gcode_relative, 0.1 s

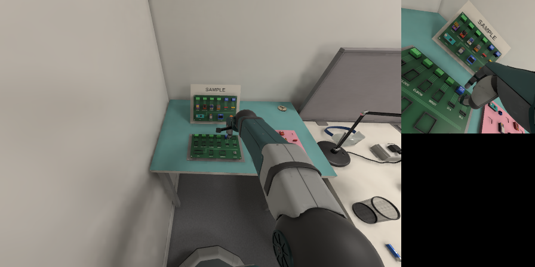R 139 687 69, -1 0 -100, 15 99 0, 12, tips 15 28 124, 15 66 126, 6 44 74. Base. Head 83 49. Camera -51 250 605, 7 65 -76, 99 -11 0

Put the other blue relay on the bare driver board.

G91 G1 X0.0 Y0.0 Z0.0 A0.0 B0.0 C0.0 S12.1
M100 (base) 6.1 0.0 0.0
